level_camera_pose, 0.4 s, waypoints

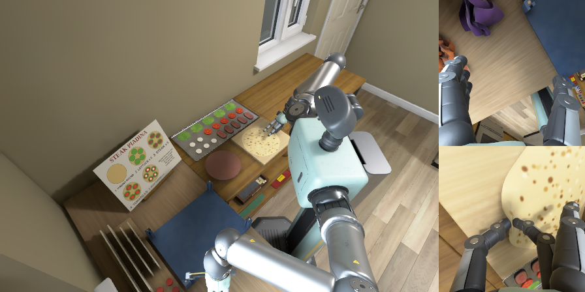R 379 1174 1108, -37 90 -23, -76 -44 -48, 0, tips 0 -10 146, 23 84 143, 0 8 148, -23 84 143. L 2 921 175, 0 100 0, -3 0 100, 126, tips 0 76 145, 23 -74 147, 0 -74 147, -23 -74 147. Base. Camera 1216, 1 77 64, 100 -1 0
R595794527463590477424456452000t500500500i500500500m500500500r500500500 L501730294500600500497500600126t500500500i500500500m500500500r500500500 B500500500

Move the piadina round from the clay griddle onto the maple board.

R597794534466590473429457444000t500513493i500505497m500479489r500505497
